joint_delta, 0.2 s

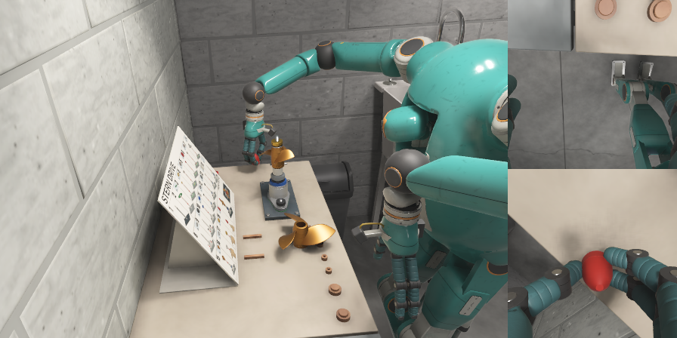R joints 69 72 -68 88 87 -75 -22, 496 -367 841, 1 1 -100, 60 80 2, 17, tips 0 -15 144, 12 18 146, -12 20 146. L joints 53 97 -53 142 -94 75 -28, 276 307 907, 0 0 -100, 0 -100 0, 126, tips 0 75 145, 12 -74 147, -12 -74 147. Torso joints 474. Base. Camera 535 842 1453, -2 -88 -47, -100 5 -5

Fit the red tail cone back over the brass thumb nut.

R532529522523527451464485t500528484i500476490m500475490 B500500500
